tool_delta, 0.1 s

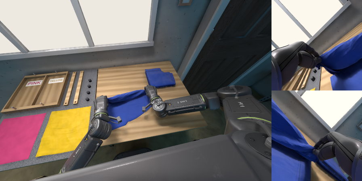R 73 548 392, -13 80 58, -19 -60 78, 0, tips 14 40 101, 17 52 106, 2 48 104, -10 43 102, -23 44 92. L -174 495 285, -14 80 58, 19 60 -78, 0, tips 17 -42 101, 17 -52 107, 3 -40 102, -10 -40 102, -23 -42 92. Base. Head -11 54. Camera 606, 0 81 59, 100 0 0

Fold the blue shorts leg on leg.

R501490500498501500500t504528480i500475488m502490495r500501500l500500500 L500524502502500500500t502472479i499529487m501505497r500500500l500500500 B500500500
